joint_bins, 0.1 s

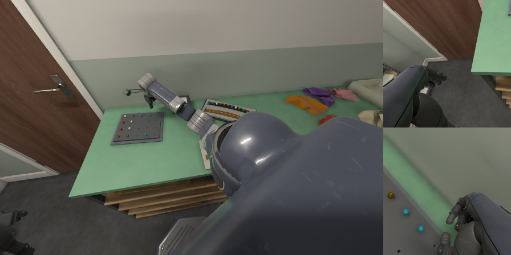R joints 34 64 -46 54 23 -72 31, 687 -378 91, -1 0 -100, 89 -46 -1, 7, tips 17 31 107, 18 62 108, 6 44 74, -10 40 66, -22 39 59. L joints 60 54 -67 124 40 -98 38, 442 220 150, 0 0 -100, -100 0 0, 96, tips 15 12 123, 21 -106 124, 4 -106 125, -13 -107 122, -28 -104 102. Torso joints 558. Base. Head -50 48. Camera 85 -60 598, 43 -51 -75, -76 -65 0

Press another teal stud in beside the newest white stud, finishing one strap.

124 125 127 121 125 136 131 17 128 128 128 128 128 128 128 128 128 128 128 128 128 128 128 128 128 128 128 128 128 128 255 128 128 128 128 128 128 128 128 128 128 128 128 128 128 128 128 128 128 128 128 128
